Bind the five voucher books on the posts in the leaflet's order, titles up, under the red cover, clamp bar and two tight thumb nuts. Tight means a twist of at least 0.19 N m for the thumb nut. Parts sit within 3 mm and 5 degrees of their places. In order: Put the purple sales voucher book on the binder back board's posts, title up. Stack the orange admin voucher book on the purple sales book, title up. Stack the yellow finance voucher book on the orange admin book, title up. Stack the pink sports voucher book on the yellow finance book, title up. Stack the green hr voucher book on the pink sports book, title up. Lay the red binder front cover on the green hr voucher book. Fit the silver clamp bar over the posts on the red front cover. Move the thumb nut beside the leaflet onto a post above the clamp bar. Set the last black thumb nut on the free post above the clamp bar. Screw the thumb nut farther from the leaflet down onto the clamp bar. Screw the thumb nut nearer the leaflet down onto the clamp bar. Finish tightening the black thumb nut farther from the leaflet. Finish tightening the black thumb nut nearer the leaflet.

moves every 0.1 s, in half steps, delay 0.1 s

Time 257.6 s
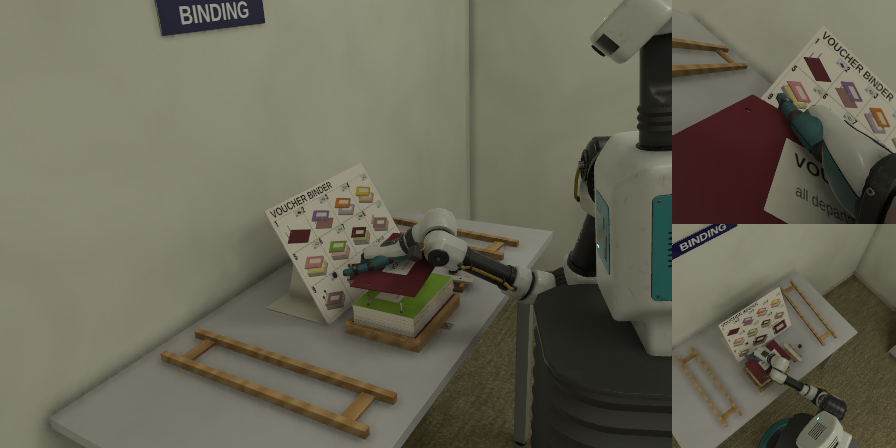C520 R507654555468594510413466536000t563597579i522546560m505546558r488544553l471545552e614653525

hold
Rl500500499
R500498498
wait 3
R500498498
R500504498501500502500l500500499
R500508500
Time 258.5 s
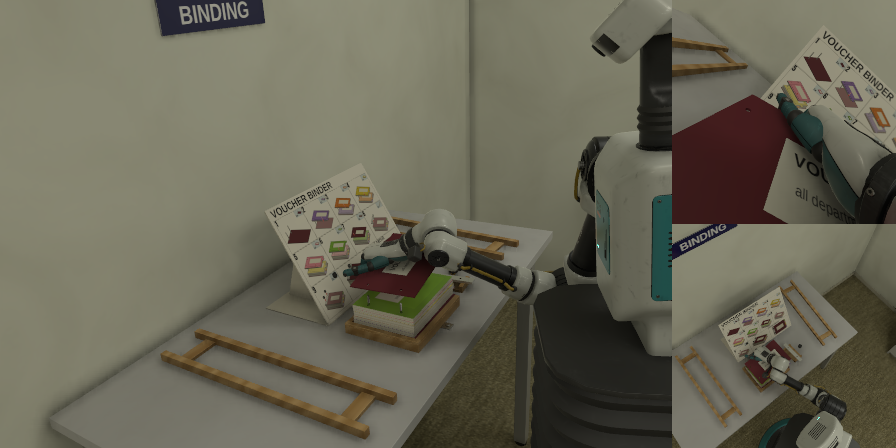C520 R507654555468594510413466537000t563597579i522546560m505546558r488544553l471545551e614653525

R500508500501502504500
R500508500501502504500
R500508498503502505500
R499508498
